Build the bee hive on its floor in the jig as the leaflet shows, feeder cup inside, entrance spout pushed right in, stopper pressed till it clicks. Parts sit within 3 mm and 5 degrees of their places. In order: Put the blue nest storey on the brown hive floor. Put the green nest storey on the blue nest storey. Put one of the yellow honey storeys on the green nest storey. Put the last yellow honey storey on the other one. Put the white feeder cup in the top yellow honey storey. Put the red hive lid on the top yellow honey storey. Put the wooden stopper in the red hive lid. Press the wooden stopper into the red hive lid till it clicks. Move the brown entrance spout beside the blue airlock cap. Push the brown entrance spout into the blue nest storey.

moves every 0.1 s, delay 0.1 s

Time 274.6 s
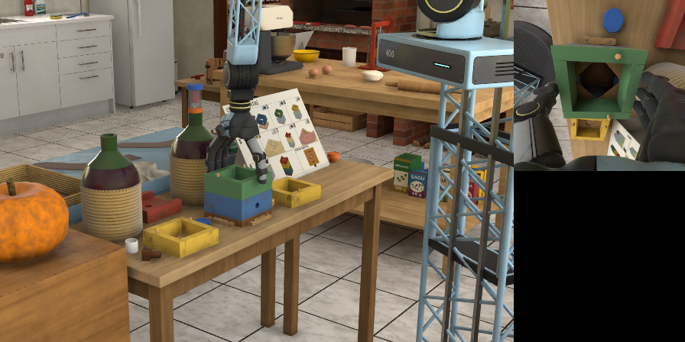C517 R486658773498600501421498561139t500416676i530579678m500579678r470579678e505477747

R496484495t500492500i500507500m500508500r500508500
R485482484i500507500m500507500r500508500
R475485472t500497500m500504500
R467493462500501499500t500501500
R466502456
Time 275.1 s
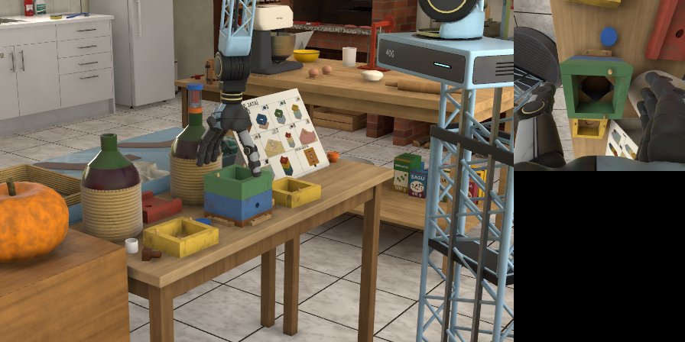C517 R479651765498600501421498561152t500409676i530587678m500588678r470588678e504472737

R468508453500502499500
R470511451e483515448
R473515450500502500500e485518452
R473519451e486523455
R474524455500501500500e487527459
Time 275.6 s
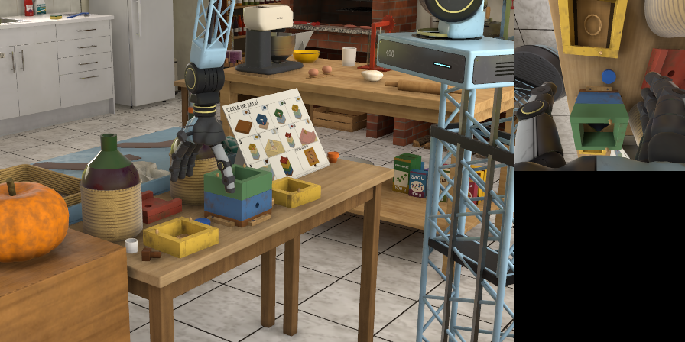C517 R462657738500600501423499564152t500411676i530587678m500588678r470588678e493481706

R475527458499501500500
R479525465500501500500
R484520473500501500500
R489513481
R493509488
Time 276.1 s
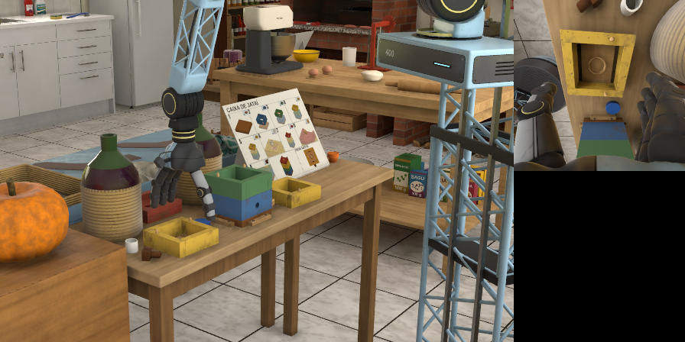C517 R451669721501600500424500566152t500410676i530587678m500588678r470588678e488494690

R496505494
hold
hold
R500500500
hold
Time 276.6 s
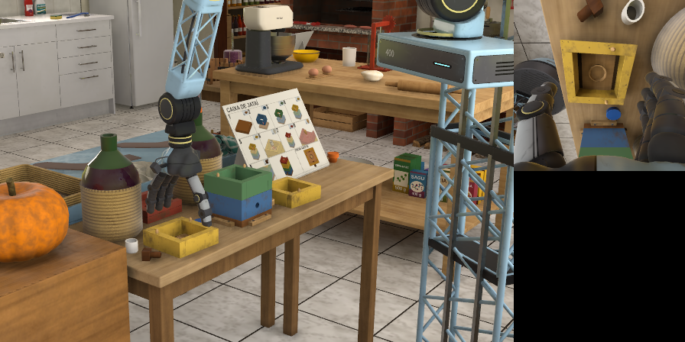C517 R450670720500600500424500565152t500410676i530587678m500588678r470588678e488496689

hold
hold
R501508499
R500516498
R500524497
R500524497
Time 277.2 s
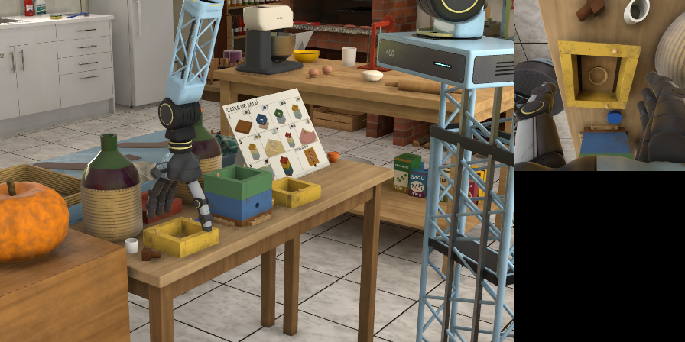C517 R450676719500600500424500565152t500410676i530587678m500588678r470588678e487501690

R501520497
R500513497
R500507498
R500503499
hold
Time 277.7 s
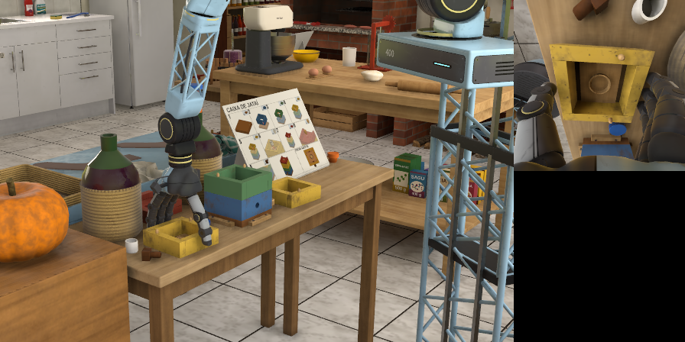C517 R450682718500600500424500565152t500410676i530587678m500588678r470588678e486506690

hold
R500500500500501500500t500502500i500498500m500498500r500497500
Rt500505500i500495500m500495500r500494500
Rt500508500i500492500m500492500r500491500
Rt500510500i500491500m500490500r500490500
